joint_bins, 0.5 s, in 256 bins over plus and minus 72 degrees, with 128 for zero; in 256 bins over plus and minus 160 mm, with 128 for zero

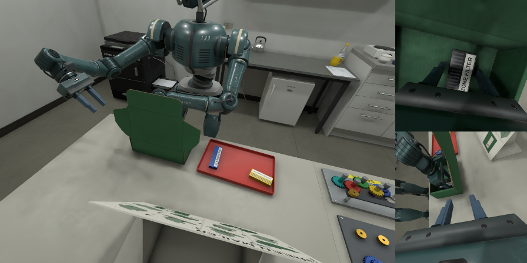R joints 63 29 -23 60 85 -106 -69, 578 -224 1008, 0 71 -71, 100 0 0, 40. L joints 56 4 -67 81 36 -94 64, 506 -33 821, 29 1 -96, -1 -100 -1, 73. Torso joints 369. Base. Camera 1040 290 1387, -75 -19 -63, -29 95 6

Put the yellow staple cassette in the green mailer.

128 128 128 128 128 128 128 93 137 129 136 141 136 109 132 169 128 128 128 128
